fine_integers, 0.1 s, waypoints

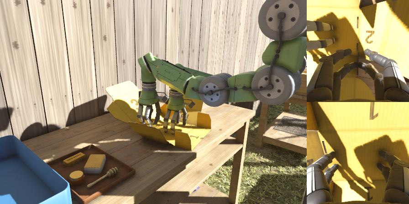R 492 -25 16, 1 1 -100, -1 100 1, 103, tips 18 -60 146, 18 59 146, -18 59 147, -18 -61 146. L 545 120 76, 0 0 -100, -1 100 0, 29, tips 19 23 147, 18 -23 146, -18 -7 143, -18 7 143. Base. Camera 30 887 480, 51 -80 -32, -84 -54 0
49180,-2532,1638,-138,31359,103,10296,1824,-6016,14633,1842,5880,14639,-1842,5888,14661,-1842,-6083,14589,54455,12035,7610,-135,31381,-2,2934,1853,2283,14663,1842,-2251,14615,-1842,-683,14340,-1842,737,14334,0,0,0

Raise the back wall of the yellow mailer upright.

49043,-2627,660,-123,31429,-3,10345,1821,-5982,14657,1842,5976,14683,-1842,6063,14667,-1842,-5685,14790,53104,11970,7193,-134,31453,-71,2976,1853,2273,14665,1842,-2234,14616,-1842,411,13783,-1842,-387,13790,49,62,-4
